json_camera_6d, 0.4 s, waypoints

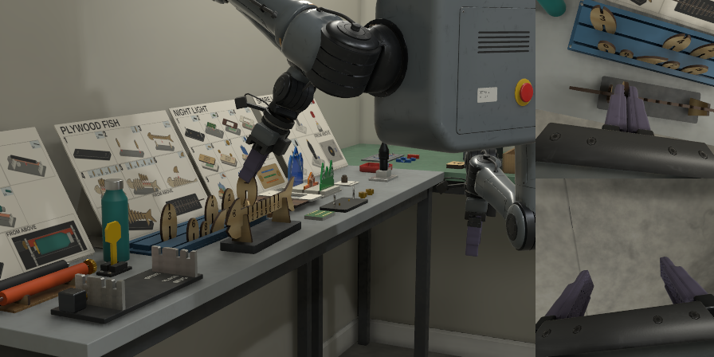R 499 160 2152, -4 97 24, 28 -22 93, 94. L -43 -9 1909, -46 82 34, 40 -15 90, 5. Base. Camera 1321, -1 -99 -16
{"right": {"position": [0.499, 0.160, 2.152], "rotation": [-0.959, -0.102, 0.265, 0.282, -0.218, 0.934], "gripper": 0.094}, "left": {"position": [-0.043, -0.009, 1.909], "rotation": [-0.790, -0.555, 0.260, 0.402, -0.150, 0.903], "gripper": 0.005}, "base": [0.000, 0.000, 0.000]}

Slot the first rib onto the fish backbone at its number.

{"right": {"position": [0.499, 0.160, 2.152], "rotation": [-0.959, -0.103, 0.265, 0.282, -0.218, 0.934], "gripper": 0.094}, "left": {"position": [-0.044, 0.001, 1.911], "rotation": [-0.790, -0.555, 0.260, 0.402, -0.149, 0.903], "gripper": 0.000}, "base": [0.000, 0.000, 0.000]}
